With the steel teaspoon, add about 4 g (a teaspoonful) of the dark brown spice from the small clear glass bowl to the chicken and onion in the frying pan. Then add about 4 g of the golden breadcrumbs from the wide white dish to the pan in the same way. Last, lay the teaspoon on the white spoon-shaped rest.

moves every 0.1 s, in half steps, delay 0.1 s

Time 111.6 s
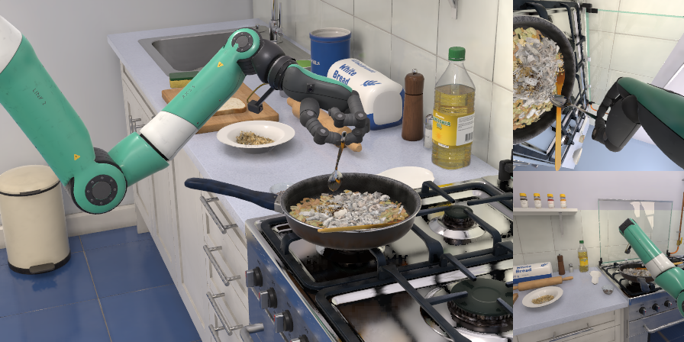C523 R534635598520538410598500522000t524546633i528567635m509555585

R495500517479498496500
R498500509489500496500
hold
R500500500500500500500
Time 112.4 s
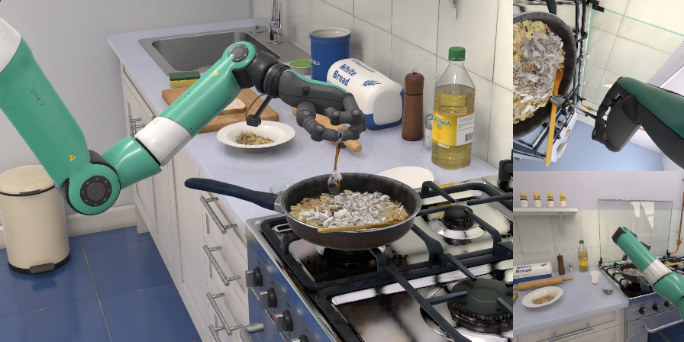C523 R534634601522528406597500523000t524546633i528567635m509555585

R497488554510488500500
R496486572513486502500
R497486584513484503500
R495486587515482503500
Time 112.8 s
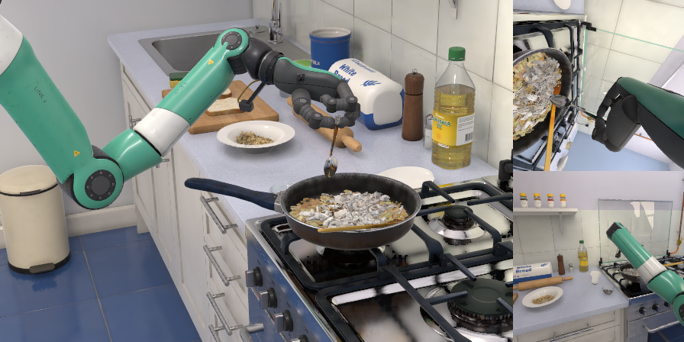C523 R534632615530535411595499532000t524546633i528567635m509555585

R493490585515484503500
R493496587515486503500
R489506588513490503500
R486514589511492504500
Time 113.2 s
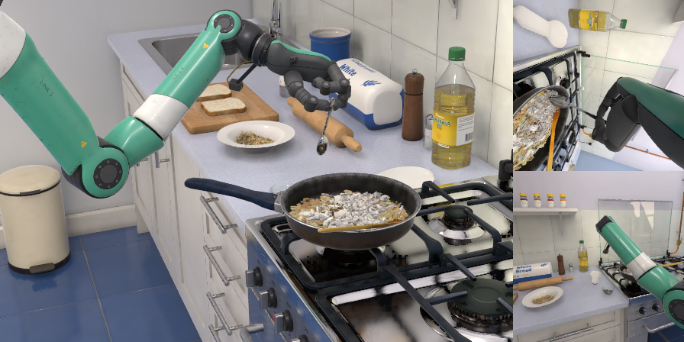C523 R533631635539545420591497542000t524546633i528567635m509555585

R484518589509492506500
R484520589509494506500
R484520589509494506500
R482520590509494506500
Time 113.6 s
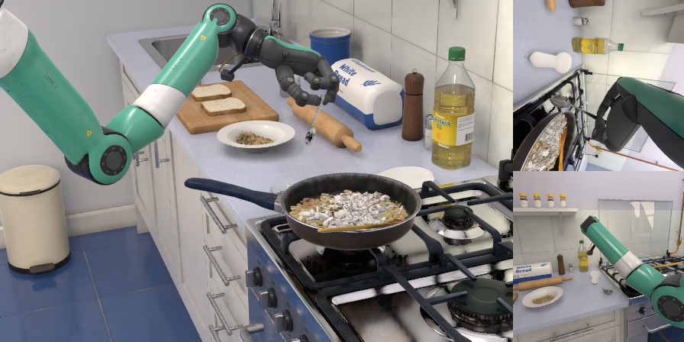C523 R529636655541552425589498546000t524546633i528567635m509555585

R482520590511494506500
R484522589511494506500
R484522589509492506500
R482520591509492506500
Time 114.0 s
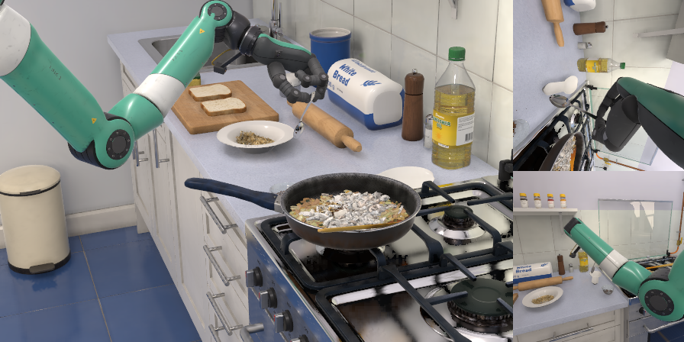C523 R525641678542560432586498551000t524546633i528567635m509555585

R482522590511494506500
R484522589511494506500
R484522591511492506500
R482522591511492506500
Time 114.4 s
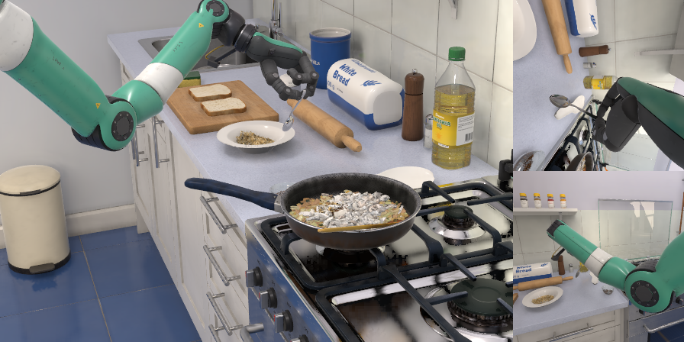C523 R521647699542567438584498555000t524546633i528567635m509555585

R482522591509494506500
R484524589509494506500
R486534579511494506500
R489546564511494506500
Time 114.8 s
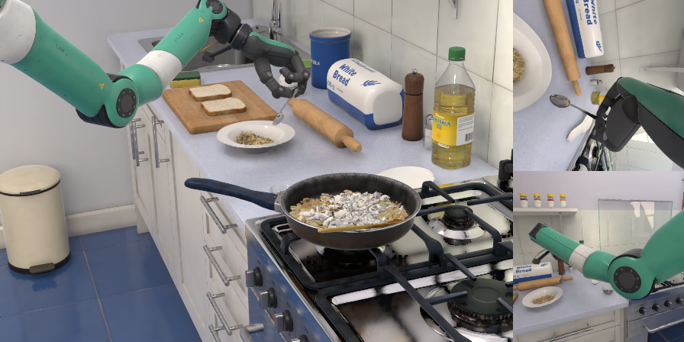C523 R518652717541572444582498557000t524546633i528567635m509555585

R492558542509496506500
R496566521507496505500
R499560506507498503500
R498552502507498503500
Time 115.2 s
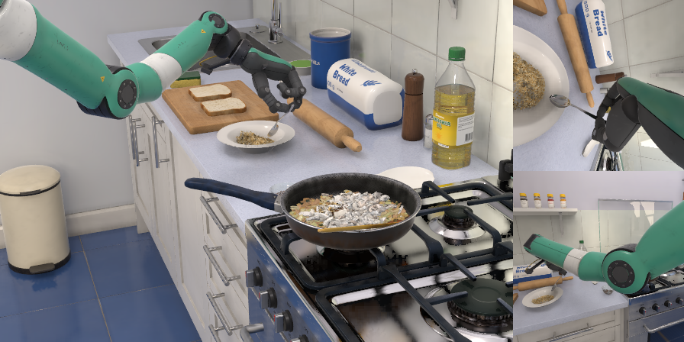C523 R516667725539576449581498559000t524546633i528567635m509555585

R495548507512498508500
R490546512517500515500
R482536522522500518500
R474530532524500519500
